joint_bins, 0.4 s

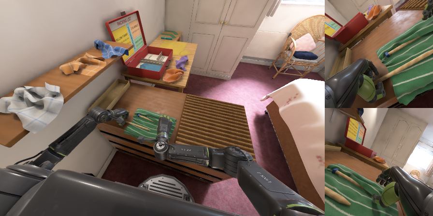R joints 43 6 -96 93 -32 -83 109, 454 105 732, 58 22 -79, 82 -8 57, 35, tips 14 21 124, 22 72 125, 4 72 125, -13 73 122, -28 75 110. L joints -3 49 -9 107 42 -55 14, 436 342 700, 0 -6 -100, -99 12 -1, 10, tips 18 -29 106, 17 -65 108, 6 -43 74, -10 -41 64, -22 -39 59. Torso joints 349. Base. Head 12 50. Camera 96 18 1314, 63 13 -77, 21 -98 0

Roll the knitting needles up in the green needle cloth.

128 128 128 128 128 128 128 94 128 128 128 128 128 128 128 128 128 128 128 128 128 128 128 135 125 126 135 120 115 138 27 128 128 129 128 128 128 128 128 128 128 129 128 128 128 128 128 128 128 128 128 128
